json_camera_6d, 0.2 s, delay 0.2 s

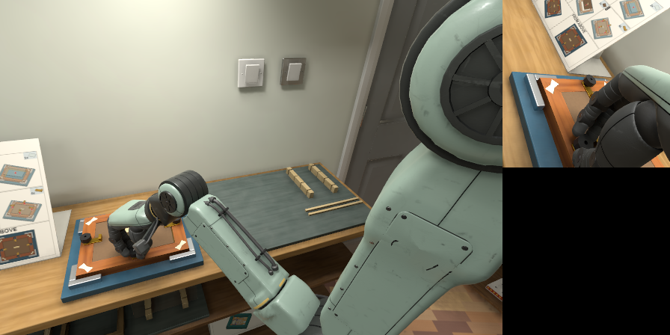R -278 194 653, -17 81 57, -88 -38 28, 14, tips 16 37 148, 30 67 149, 9 73 150, -14 49 70. Base. Camera 588, 5 -85 -52
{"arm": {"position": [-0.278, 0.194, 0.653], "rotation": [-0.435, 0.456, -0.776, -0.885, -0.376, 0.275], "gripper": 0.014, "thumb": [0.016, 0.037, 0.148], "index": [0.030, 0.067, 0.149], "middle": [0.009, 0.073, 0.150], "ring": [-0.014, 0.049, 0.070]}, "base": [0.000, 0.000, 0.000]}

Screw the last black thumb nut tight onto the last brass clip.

{"arm": {"position": [-0.278, 0.194, 0.654], "rotation": [-0.665, 0.365, -0.652, -0.732, -0.489, 0.473], "gripper": 0.000, "thumb": [0.025, 0.062, 0.139], "index": [0.029, 0.059, 0.146], "middle": [0.007, 0.056, 0.142], "ring": [-0.014, 0.052, 0.068]}, "base": [0.000, 0.000, 0.000]}
